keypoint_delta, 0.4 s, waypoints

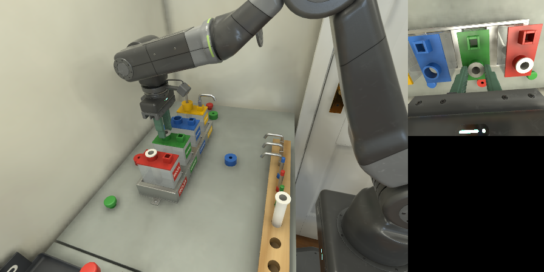R -144 367 520, 0 100 0, -31 0 -95, 31. Base. Camera 516, -4 61 79, 100 7 0

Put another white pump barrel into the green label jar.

R501500500503500514494499485 B500500500
